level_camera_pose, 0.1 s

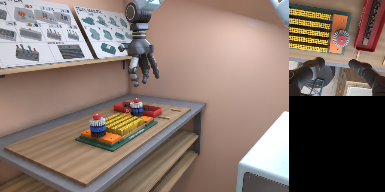R -21 160 950, 0 100 0, 46 0 89, 49, tips 0 -37 176, 30 113 166, 0 35 178, -30 112 167. Camera 376, -1 24 97, 100 2 0
R495540488500600500546500589049t500500500i500500500m500500500r500500500

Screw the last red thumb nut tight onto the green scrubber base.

R500532481501600499546500589070t500488500i500510492m500511500r500512491
